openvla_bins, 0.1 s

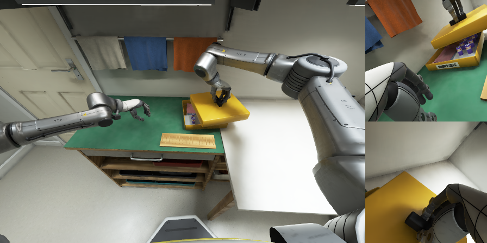R 198 -121 684, 2 70 71, 97 -20 16, 12, tips 16 37 133, 25 65 135, 6 65 135, -12 65 131. L -214 -28 690, 26 57 78, -62 72 -31, 24, tips 15 -31 135, 25 -70 136, 6 -71 135, -11 -71 132. Base. Head -4 45. Camera 566, 0 -70 -72

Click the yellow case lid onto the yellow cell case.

117 123 134 128 133 133 0 128 128 128 128 128 128 128 128 128 128 128 128 128 128 128 128 128 128 59 128 128 128 128 128 128 128 128 128 128 128 128 128 128 128 128 128
